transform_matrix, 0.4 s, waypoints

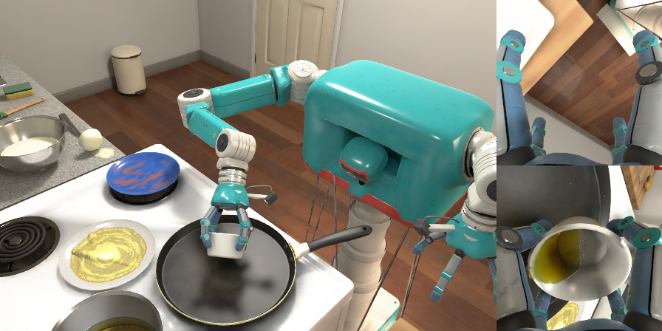R 547 -41 85, 57 49 -66, 82 -26 52, 74, tips 0 -44 123, 45 0 123, 0 43 123, -42 0 123. L 329 332 149, 0 0 -100, 0 -100 0, 126, tips 0 73 123, 73 0 123, 0 -73 123, -73 0 123. Camera 936 430 731, -56 -58 -59, -73 69 1
right matrix: -0.079 0.816 0.572 0.547 0.835 -0.259 0.486 -0.041 0.545 0.516 -0.661 0.085; gripper: 0.074; thumb: 0.000 -0.044 0.123; index: 0.045 0.000 0.123; middle: 0.000 0.043 0.123; ring: -0.042 0.000 0.123
left matrix: 1.000 0.000 -0.002 0.329 0.000 -1.000 0.000 0.332 -0.002 0.000 -1.000 0.149; gripper: 0.126; thumb: 0.000 0.073 0.123; index: 0.073 0.000 0.123; middle: 0.000 -0.073 0.123; ring: -0.073 0.000 0.123

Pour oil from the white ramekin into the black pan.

right matrix: -0.122 0.775 0.620 0.546 0.801 -0.293 0.523 -0.042 0.587 0.560 -0.585 0.090; gripper: 0.060; thumb: 0.000 -0.027 0.120; index: 0.018 0.004 0.117; middle: 0.001 0.015 0.116; ring: -0.015 0.004 0.116
left matrix: 1.000 0.000 -0.001 0.329 0.000 -1.000 0.000 0.333 -0.001 0.000 -1.000 0.150
